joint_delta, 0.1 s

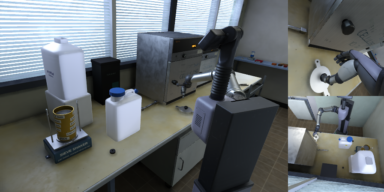R joints 113 34 42 73 -97 -45 69, 657 -240 157, 1 0 -100, 92 -39 0, 56, tips 13 3 105, 18 72 105, 3 71 105, -10 72 102. Torso joints 740. Base. Camera -533 596 769, 84 -34 -41, -35 -93 5

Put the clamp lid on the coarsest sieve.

R445508481476451521583499t500501500i500498500m500500500r500499500 B500500500
